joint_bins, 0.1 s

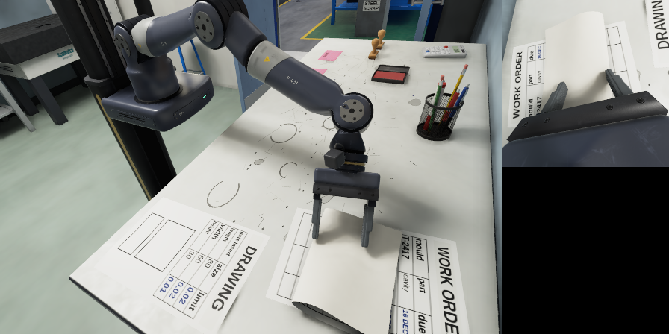R joints 9 84 27 -46 60 86, 752 -253 33, 16 -65 -74, -97 -26 2, 75. Torso joints 539. Camera 815 -578 480, -45 62 -64, 86 50 -12

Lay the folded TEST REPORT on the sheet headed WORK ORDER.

128 128 130 127 127 129 175 128
